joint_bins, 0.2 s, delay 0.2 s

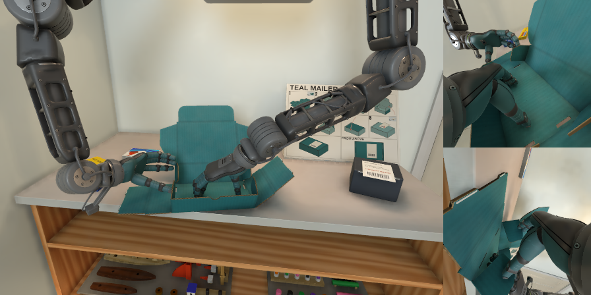R joints 44 39 -123 63 -31 80 -52, 150 -206 60, -28 91 -31, -96 -27 9, 96, tips 15 -12 123, 21 106 124, 4 106 125, -12 107 121. L joints 0 21 -68 89 41 -40 -33, 136 -70 18, -22 -4 -97, -12 99 -2, 90, tips 15 7 124, 21 -96 127, 6 -101 124, -11 -102 121. Torso joints 591. Base. Camera 738 14 387, -92 -12 -36, -14 99 2

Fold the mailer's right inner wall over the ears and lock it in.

131 132 129 138 126 125 129 255 128 128 128 128 128 128 128 128 128 128 128 128 128 128 128 128 128 128 128 241 128 128 128 128 128 128 128 128 128 127 129 128 128 128 128 128
